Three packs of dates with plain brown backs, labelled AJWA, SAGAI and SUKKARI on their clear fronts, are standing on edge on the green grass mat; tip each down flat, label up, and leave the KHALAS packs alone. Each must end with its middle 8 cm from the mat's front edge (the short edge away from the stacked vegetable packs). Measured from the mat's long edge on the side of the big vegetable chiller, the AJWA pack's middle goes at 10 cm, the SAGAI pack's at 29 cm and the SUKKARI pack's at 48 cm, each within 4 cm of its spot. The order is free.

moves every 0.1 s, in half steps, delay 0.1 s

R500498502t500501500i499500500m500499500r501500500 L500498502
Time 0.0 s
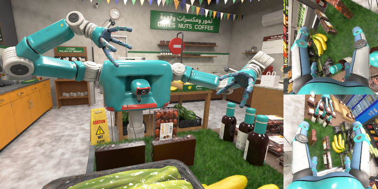C513 R483489395586546480470514406126t500427623i572500623m500572623r428500623e376502398 L595532393427559465477527594126t500573623i573500623m500427623r427500623e635537475

R508506503501502506500t500509500i491500500m500491500r509500500
R522518502502502516500t500512500i488500500m500488500r512500500
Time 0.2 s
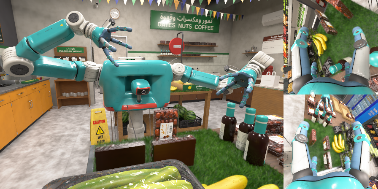C513 R483489395586547480470515406126t500428623i572500623m500572623r428500623e376502398 L595532394427559465477527594126t500573623i573500623m500427623r427500623e635537475

R536530502505504527500t500511500i489500500m500489500r511500500
R548542503509506531500t500508499i490500499m500490499r510500499
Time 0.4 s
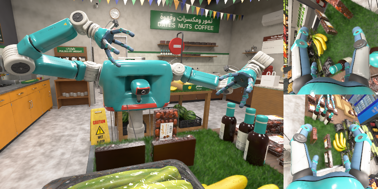C513 R486492395582553480468513406112t500437624i563500624m500563624r437500624e379500396 L595532394427559465477527594126t500573623i573500623m500427623r427500623e635537475

R554554506509506533500t500506500i497500500m500497500r503500500
R559562508507506531500t500505500i496500500m500496500r504500500
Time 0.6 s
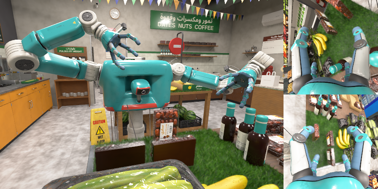C513 R492497396575564480464512407103t500442623i557500623m500557623r443500623e386496392 L595532393427559465477527594126t500573623i573500623m500427623r427500623e635537475

R563568511507506529500t500499501i493500501m500493501r507500501
R567572511507506527500t500512501i472500498m500472498r528500498
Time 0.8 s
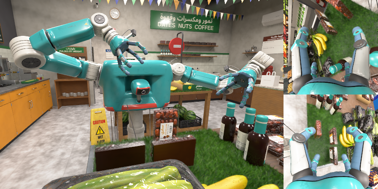C513 R498505396566572480461510409099t500445623i557500623m500557623r443500623e396494387 L595532394427559465477527594126t500573623i573500623m500427623r427500623e635537475

R569574509507506527500t500501500i499500500m500499500r501500500
R569574509505508525500t500513499i485500498m500485498r515500498
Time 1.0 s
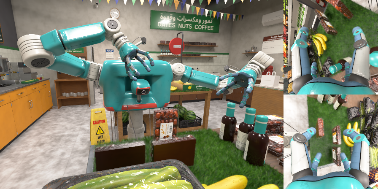C513 R505513397558579481458509410082t500448624i543500624m500543624r457500624e407493383 L595532393427559465477527594126t500573623i573500623m500427623r427500623e635537475

R567572511506508523500t500496499i513500500m500513500r487500500
R563570513506506523500
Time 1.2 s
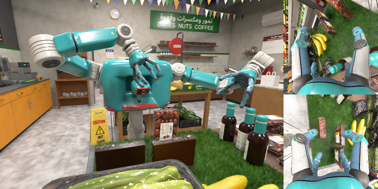C513 R512522398550585481455506411077t500452624i543500623m500543623r457500623e418493381 L595532393427559465477527594126t500573623i573500623m500427623r427500623e635537475

R559566510506504521500i512500500m500512500r488500500
R555560510504504519500
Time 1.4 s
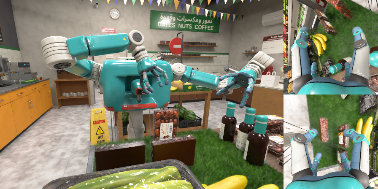C513 R519530399541589482452504412090t500448623i551500624m500551624r449500624e429494380 L595532393427559465477527594126t500573623i573500623m500427623r427500623e635537475

R545550509505504515500
R535540508503504510500
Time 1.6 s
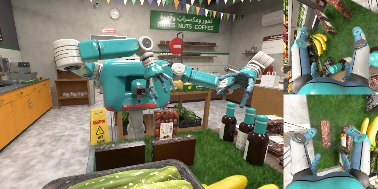C513 R524537400535592482451502413094t500446623i553500623m500553623r447500624e438496381 L595532393427559465477527594126t500573623i573500623m500427623r427500623e635537475

R524526504501502506500
hold
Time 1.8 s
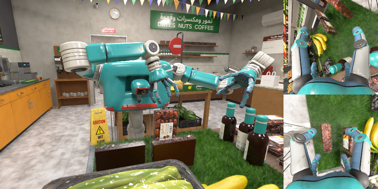C513 R528541400532593483449501414094t500446623i554500623m500554623r446500623e443498381 L595532393427559465477527594126t500573623i573500623m500427623r427500623e635537475

hold
hold
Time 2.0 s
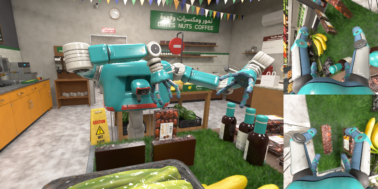C513 R529541400531593483449501414094t500446623i554500623m500554623r446500623e445498382 L595532393427559465477527594126t500573623i573500623m500427623r427500623e635537475

hold
hold
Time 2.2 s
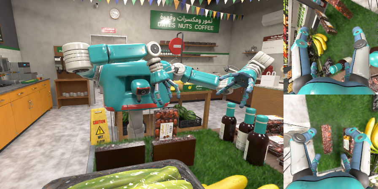C513 R528541400531593483449501414094t500446623i554500623m500554623r446500623e445498382 L595532393427559465477527594126t500573623i573500623m500427623r427500623e635537475

R500496504
R500494504
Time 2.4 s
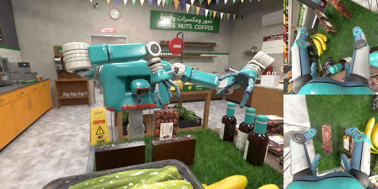C513 R528541400531593483449501414094t500446623i554500623m500554623r446500623e445498382 L595532393427559465477527594126t500573623i573500623m500427623r427500623e635537475

hold
hold
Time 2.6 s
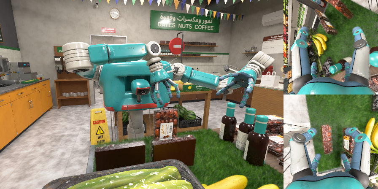C513 R528541400531593483449501414094t500446623i554500623m500554623r446500623e445498382 L595532393427559465477527594126t500573623i573500623m500427623r427500623e635537475

R500500502t500502500
R500518502500502500500t500506500i496500500m500496500r504500500
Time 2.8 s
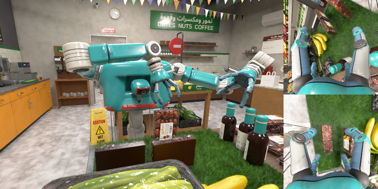C513 R528541401531593483449501414094t500446623i554500623m500554623r446500623e445498382 L595532393427559465477527594126t500573623i573500623m500427623r427500623e635537475

R500538500
R502558500500502500500i496500500m500496500r504500500
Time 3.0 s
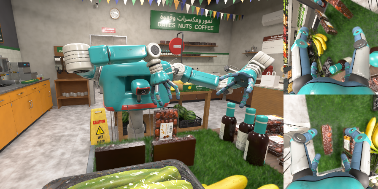C513 R528544401531593483449501414090t500449623i553500623m500553623r447500623e445499381 L595532394427559465477527594126t500573623i573500623m500427623r427500623e635537475

R500568500i496500500m500496500r504500500
R500556502i496500500m500496500r504500500
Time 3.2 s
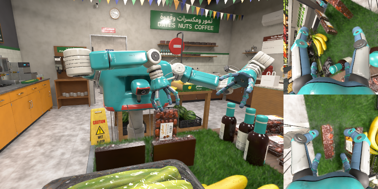C513 R529551400531594483448501414085t500452623i550500623m500550623r450500623e446503381 L595532393427559465477527594126t500573623i573500623m500427623r427500623e635537475

R500536502t500496500i495500500m500495500r505500500
R500516502i495500500m500495500r505500500
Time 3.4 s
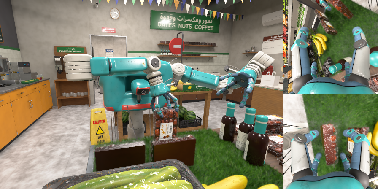C513 R529556400531593483448501414083t500452623i548500623m500548623r452500623e446507381 L595532393427559465477527594126t500573623i573500623m500427623r427500623e635537475

R500504502i495500500m500495500r505500500
Ri495500500m500495500r505500500
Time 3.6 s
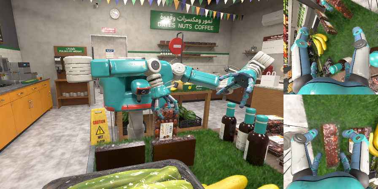C513 R529558400531593482448501414083t500449623i545500623m500545623r455500623e446508380 L595532393427559465477527594126t500573623i573500623m500427623r427500623e635537475

Ri495500500m500495500r505500500
Ri495500500m500495500r505500500
